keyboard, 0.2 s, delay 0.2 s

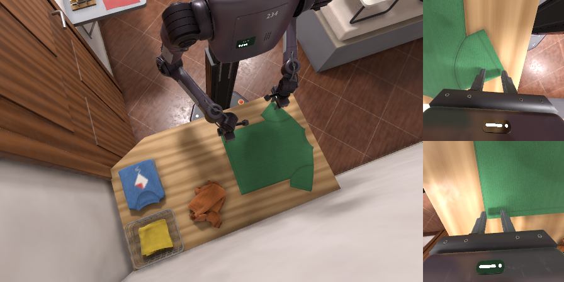R 85 1128 337, 0 100 0, 31 0 -95, 32. L 357 1128 516, 0 100 0, -31 0 95, 36. Base. Camera 1159, 1 96 26, 100 -1 0

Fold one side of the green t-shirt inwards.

R> f7 s2 L> f7 s1
